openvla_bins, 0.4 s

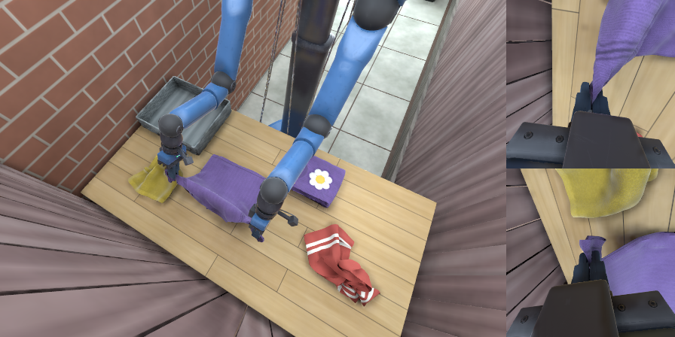R -306 21 904, -19 71 68, 47 -54 70, 6. L 14 220 801, -19 71 68, 48 -53 70, 6. Base. Camera 977, -3 -41 -91

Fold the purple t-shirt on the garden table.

127 131 130 128 128 128 20 127 131 130 128 128 128 0 128 128 128
